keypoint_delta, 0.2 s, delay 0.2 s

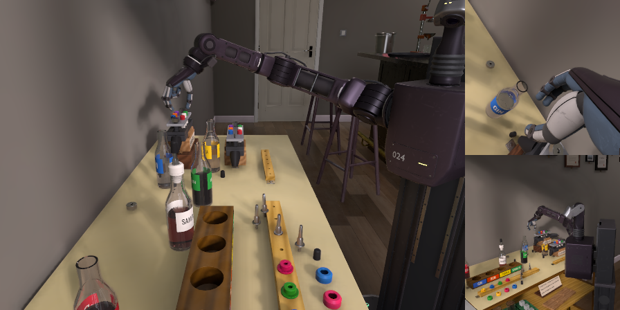R -164 204 970, 0 100 0, -94 0 -35, 36, tips 12 15 104, 20 64 105, 5 64 105, -8 34 55, -18 33 50. Base. Camera 1245, 0 35 94, 100 1 0

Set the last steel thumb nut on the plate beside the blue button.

R501500500503499501495499498t500500500i500500500m500500500r500500500l501500499 B488463628
